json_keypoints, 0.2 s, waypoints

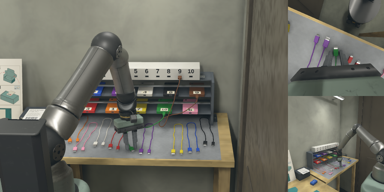R 545 -178 16, -12 -6 -99, -46 89 0, 23. Camera -1126 -412 978, 91 9 -40, 9 -100 -3
{"arm": {"points": [559.0, -170.8, 134.4, 554.4, -197.4, 15.6, 534.7, -159.4, 15.5]}}

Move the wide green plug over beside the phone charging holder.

{"arm": {"points": [563.6, -168.5, 145.6, 554.8, -197.2, 27.5, 535.1, -159.2, 27.5]}}
